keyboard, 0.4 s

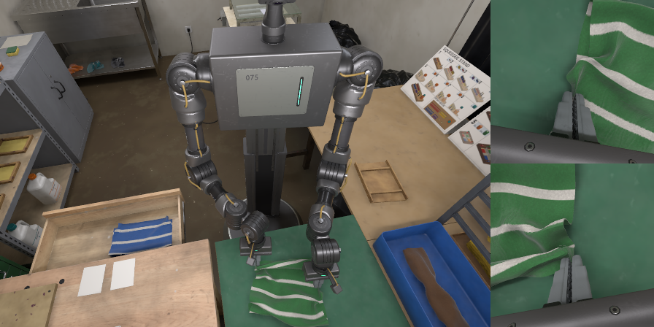R 4 999 339, 1 97 -24, -100 0 -2, 3. L 221 1009 261, 2 98 -20, -100 0 -10, 3. Base. Camera 1864, -3 77 63, 100 4 0

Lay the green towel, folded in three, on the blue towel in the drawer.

R> z3 L> a3 s1 z3
